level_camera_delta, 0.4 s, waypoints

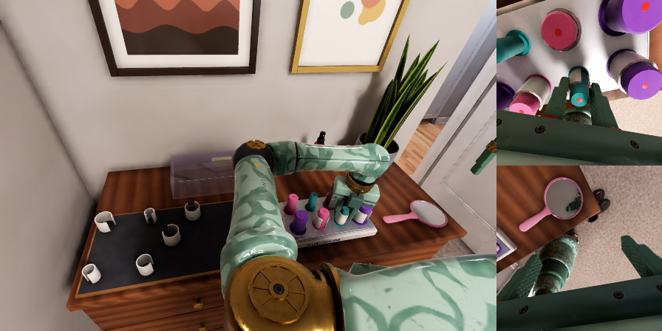R 683 387 482, 0 100 0, 99 0 -10, 110. L 316 561 466, 0 100 1, 96 0 -26, 28. Base. Camera 638, 4 64 77, 100 -6 0

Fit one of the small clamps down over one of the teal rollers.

R501501502500500500500 L500504500499500500513 B500500500
